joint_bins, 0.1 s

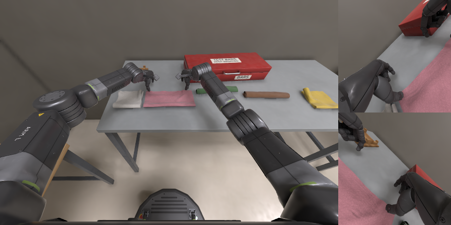R joints 63 8 -41 48 31 -50 10, 728 -95 901, 19 5 -98, 94 26 20, 38, tips 15 11 124, 15 83 126, 6 44 74, -10 40 66, -21 39 60. L joints 78 19 -86 53 57 -38 32, 720 114 899, 19 -5 -98, -95 25 -19, 37, tips 15 -11 125, 15 -83 125, 6 -43 74, -10 -40 66, -21 -39 60. Torso joints 310. Base. Head 0 49. Camera 87 0 1397, 64 0 -77, 0 -100 0

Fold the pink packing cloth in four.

128 129 128 132 127 127 129 105 128 128 128 128 128 128 128 128 128 128 128 128 128 128 128 130 130 128 132 125 128 132 104 128 128 128 128 128 128 128 128 128 128 128 128 128 128 128 129 128 128 128 128 128
